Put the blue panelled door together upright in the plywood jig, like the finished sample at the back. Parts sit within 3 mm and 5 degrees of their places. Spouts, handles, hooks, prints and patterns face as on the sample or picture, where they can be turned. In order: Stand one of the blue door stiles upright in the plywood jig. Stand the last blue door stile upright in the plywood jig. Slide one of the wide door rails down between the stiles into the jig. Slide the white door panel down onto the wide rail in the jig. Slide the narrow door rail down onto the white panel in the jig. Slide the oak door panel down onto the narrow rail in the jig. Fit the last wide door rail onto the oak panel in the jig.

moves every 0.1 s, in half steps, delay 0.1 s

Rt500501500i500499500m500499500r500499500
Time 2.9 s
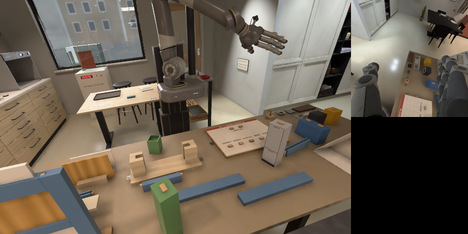C528 R619531488579556526541483411152t500408676i530590678m500590678r470590678e481452504

R493504493498500502500t500509500i500491500m500491500r500491500
R486510481497500506500t500512500i500488500m500488500r500488500
R475520462495502510500t500511499i500489499m500489499r500489499
R463530445491502517500t500508499i500490499m500490499r500490499
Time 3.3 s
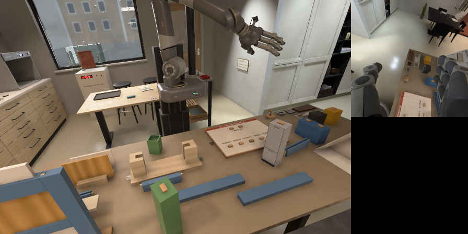C528 R616534483577560524541482411136t500419676i530578678m500578678r470578678e481452504

R456536431488502521500t500507500i500489500m500489500r500489500
R453538422486504523500t500506500i500488500m500488500r500488500
R455538416484504525500t500507500i500488500m500488500r500488500
R457538413482504528500t500507500i500488500m500488500r500488500
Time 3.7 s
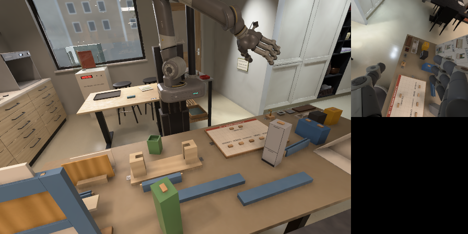C528 R606542466566574515543480412115t500426676i530564678m500564678r470564678e484452504

R458538411482506530500t500508499i500488500m500488500r500488500
R458536411482508528500t500509499i500488500m500488500r500488500
R458536411482508526500t500510499i500488500m500488500r500488500
R458536411484508525500t500510500i500488500m500488500r500488500
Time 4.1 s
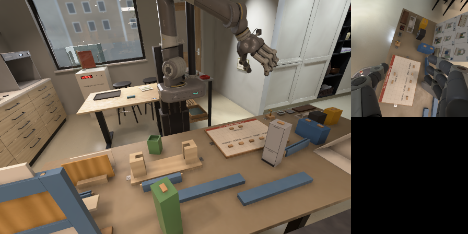C528 R596551446550587502543478412091t500436676i530550678m500550678r470550678e490451501

R460536411484510523500t500511500i500489500m500489500r500489500
R460536411484510521500t500511500i500495500m500495500r500495500
R459536413486510519500t500511500i500496500m500496500r500496500
R456536411485510517500t500512500
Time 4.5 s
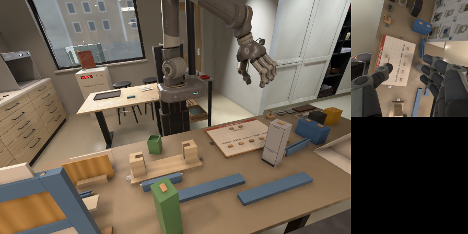C528 R586559426535593490540475412070t500447676i530541678m500541678r470541678e498452495

R456538411487510515500t500501500i500499500m500499500r500499500
R455540414487510513500t500507499i500495499m500495499r500495499
R453540414489510511500t500504500i500499500m500499500r500499500
R453538416489508509500t500505500
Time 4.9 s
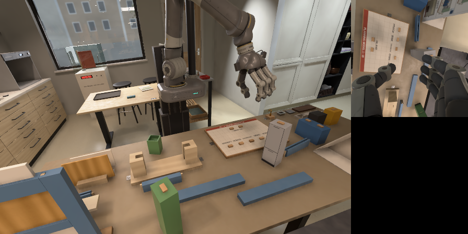C528 R576568407525595480536472411060t500454675i530538678m500538678r470538678e504453487

R449540416491510509500t500503500i500499500m500499500r500499500
R447544418493510507500t500511498i500495499m500495499r500495499
R443544421494508504500t500502500i500501500m500501500r500501500
R441544425494508504500
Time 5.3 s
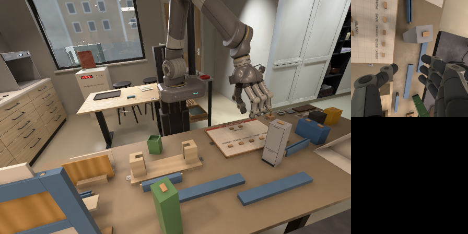C528 R564577388518595474532469410051t500461675i530536677m500536677r470536677e510456477

R438546429496510502500
R436548431498510500500
R432550435498508502500
R429552440498508502500
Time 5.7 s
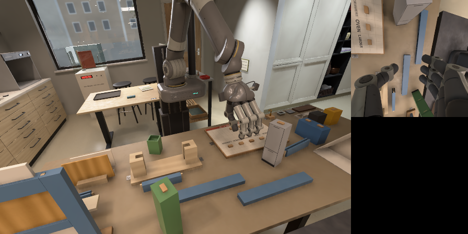C528 R549588373515595472526469409057t500459675i530539678m500539678r470539678e513460464

R427554446498506502500
R426558452500504504500
R424558458498504504500
R421560467499504506500
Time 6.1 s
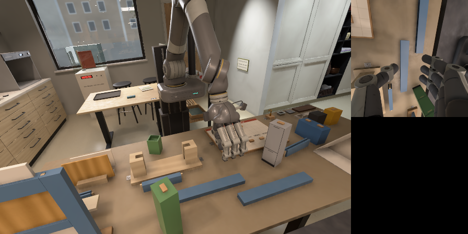C528 R533601362511595471524469408057t500459676i530539678m500539678r470539678e511466451

R424560476499502508500
R434556483501500506500
R451546490502500504500e489524465
R469534495504500502500e494518474
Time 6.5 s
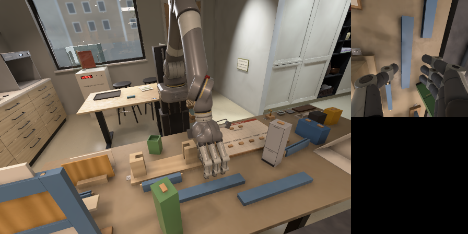C528 R518614358507596472524472407057t500459676i530539678m500539678r470539678e507473441

R486520497502500500500e495512484
hold
R498500500
hold
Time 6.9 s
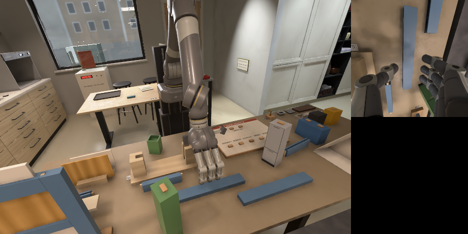C528 R516616357507596473524472407057t500459676i530539678m500539678r470539678e506474439

hold
R500500500502500500500
R502506498506500501500
R503512494512500503500
R507520487520500504500
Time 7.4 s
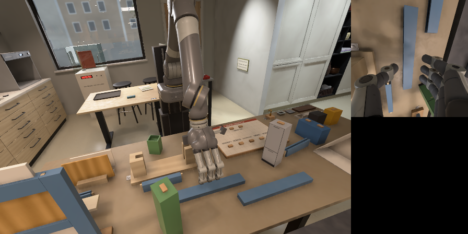C528 R516617357506597477524476406057t500459676i530539678m500539678r470539678e508476437

R509526483527500508500
R509530483529500508500
R507534485525500508500
R503540492514500505500
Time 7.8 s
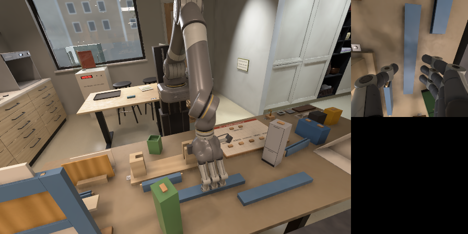C528 R518623354501600496525496403057t500459676i530539678m500539678r470539678e514488427

R502542498506500501500
R500534500
R500526500
R500514500
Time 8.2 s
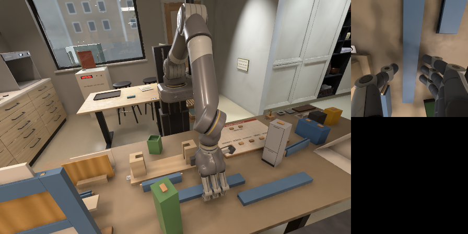C528 R518631353500600501525502403057t500459676i530539678m500539678r470539678e515494423

hold
hold
Rt500504500i500496500m500496500r500496500
Ri500495500m500495500r500495500
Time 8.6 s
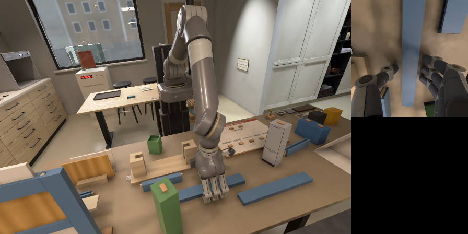C528 R518632353500600501525501403057t500459676i530539678m500539678r470539678e515494423

Rt500504500
Rt500504500i500495500m500495500r500495500
Rt500504500i500495500m500495500r500495500
Rt500504500i500495500m500495500r500495500
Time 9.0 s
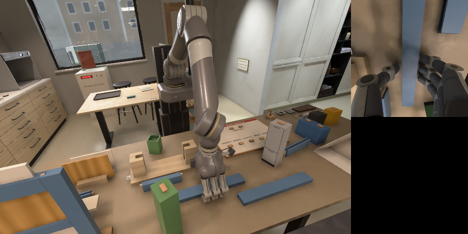C528 R518632353500600501525501403047t500463676i530533678m500533678r470533678e515494423

Rt500504500i500495500m500495500r500495500
Rt500504500i500495500m500495500r500495500
Rt500504500i500495500m500495500r500495500
Rt500499500i500499500m500499500r500499500
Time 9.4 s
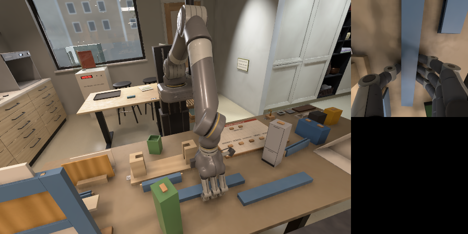C528 R518632353500600501525501403038t500467676i530528678m500528678r470528678e515494423

Rt500508498i500497499m500497499r500497499
Rt500518495i500492498m500492498r500493498
Rt500525491i500489496m500489496r500489496
Rt500523492i500488497m500488497r500488497
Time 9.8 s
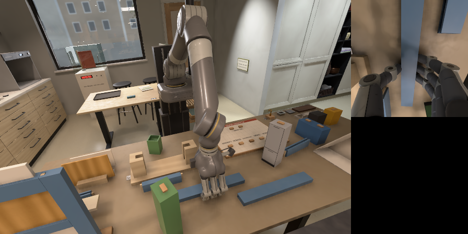C528 R518633353500600501525501403035t500469675i530527678m500527678r470527678e515494423

Rt500523492i500487496m500487496r500487496
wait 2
R500482500
R500462500500502500500
R496438498496508498500
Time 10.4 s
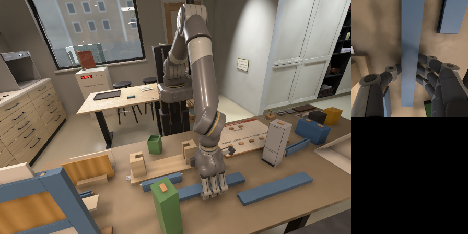C528 R518629353500600501525501403034t500470675i530527678m500527678r470527678e515492424

R490418497492514497500
R479404494487518493500
R469402493483522489500
R461408491481524486500
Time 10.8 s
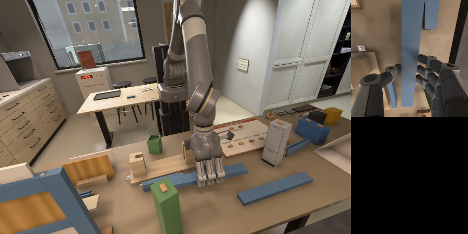C528 R514609352504599490511490401034t500470675i530527678m500527678r470527678e510478435

R457416490481524484500
R453424490481524484500
R451432494481524484500
R450440496482522481500
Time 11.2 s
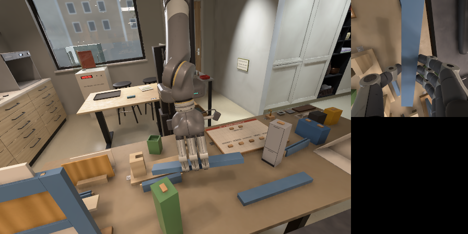C528 R504592349513595474490475404034t500470675i530527678m500527678r470527678e500467447

R448444498482522479500
R448450500482522479500
R448454504482522479500
R449458508482522479500
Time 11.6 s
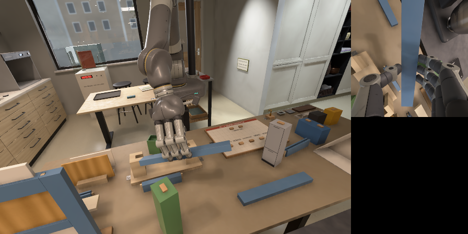C528 R493580349522588458469465412034t500470675i530527678m500527678r470527678e490461457

R449462510482522477500
R449464512482522477500
R451468514482522477500
R453472518482520475500
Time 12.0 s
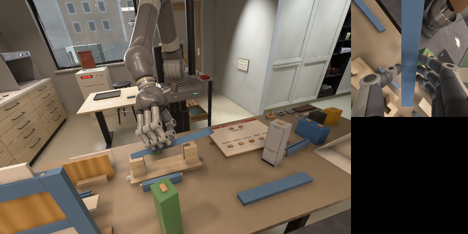C528 R482572351527577442449460424034t500470675i530527678m500527678r470527678e483458467

R454474522482518475500
R454476524480518476500
R456480528480520476500
R456482530482518475500
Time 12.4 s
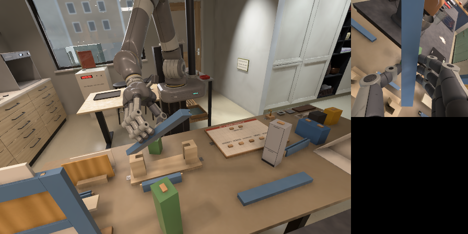C528 R472567357531561427431462439034t500470675i530527678m500527678r470527678e479456473

R457484532480516476500
R459488534480516476500
R461492535480516476500
R465494539480516474500
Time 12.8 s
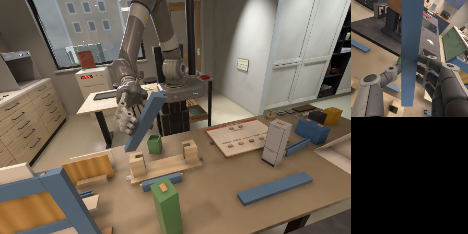C528 R462563364530544415417468454034t500470675i530527678m500527678r470527678e476456475

R467496541480514474500
R467498541478512474500
R471502543478510474500
R475506542480508472500
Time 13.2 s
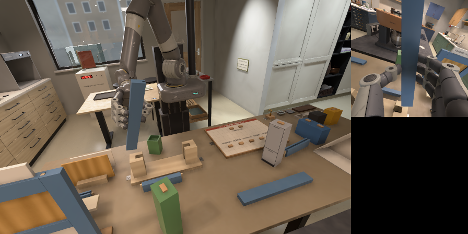C528 R455562373528523407408479467034t500470675i530527678m500527678r470527678e468459472

R479506540480508472500
R483510534480506474500
R486512527482504475500
R491512517488502479500
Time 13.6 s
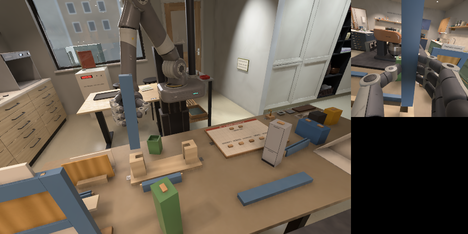C528 R451564381525504403404494474034t500470675i530527678m500527678r470527678e454466466

R497510508495500484500
R500506504
hold
hold
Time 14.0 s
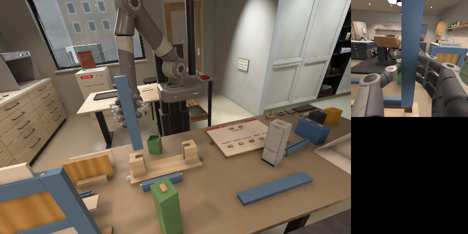C528 R450565382525500403403500475034t500470675i530527678m500527678r470527678e450469464

R504514502
R506530501500500498500
R504534502
R504532502498500500500
